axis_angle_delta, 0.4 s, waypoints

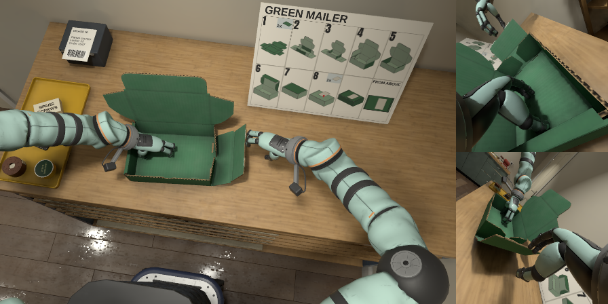R 533 -235 125, 13 27 -96, 44 85 29, 43, tips 13 11 105, 18 67 105, 4 66 105. L 519 43 15, 1 0 -100, -27 96 0, 57, tips 12 -4 105, 18 -74 105, 3 -74 105. Base. Camera 214 -200 950, 34 5 -94, 14 -99 0

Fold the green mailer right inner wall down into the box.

right position: 0.5 -1.3 -5.0; rotation: -0.94 0.12 0.32 3.2; gripper: 4.1; thumb: 0.0 0.2 0.0; index: 0.0 -0.1 0.0; middle: 0.0 0.0 0.0
left position: 0.0 0.1 -0.9; rotation: -0.79 0.48 -0.37 0.3; gripper: 5.8; thumb: 0.0 0.0 0.0; index: 0.0 -0.1 0.0; middle: 0.0 -0.2 0.1
base: 0.0 0.0 0.0
